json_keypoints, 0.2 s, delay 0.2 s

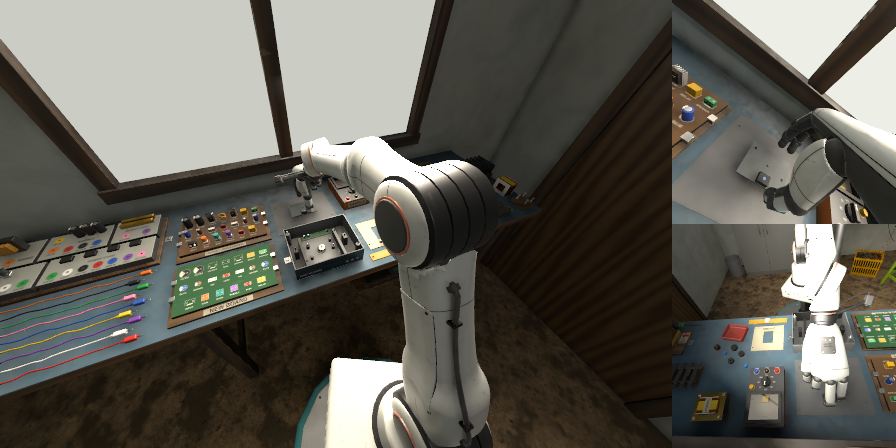R 681 330 56, 5 2 -100, 90 43 5, 77, tips 22 17 177, 34 115 178, 9 115 178, -14 57 94, -30 55 85. Base. Head 4 45. Camera 22 164 606, 70 5 -71, 8 -100 0
{"arm": {"points": [675.5, 328.6, 175.7, 637.3, 309.8, 53.5, 724.8, 351.0, 58.2], "thumb": [21.7, 17.2, 176.9], "index": [34.1, 115.1, 178.0], "middle": [8.5, 115.5, 177.8], "ring": [-13.9, 57.3, 93.7], "little": [-30.1, 55.2, 84.8]}, "base": [0.0, 0.0, 0.000], "head": [0.076, 0.794]}

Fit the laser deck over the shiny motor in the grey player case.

{"arm": {"points": [670.3, 341.4, 166.5, 632.0, 322.1, 44.3, 719.3, 364.1, 48.9], "thumb": [21.8, 16.4, 176.9], "index": [34.1, 115.3, 178.0], "little": [-29.8, 55.1, 84.8]}, "base": [-0.1, 0.0, 0.000], "head": [0.077, 0.794]}
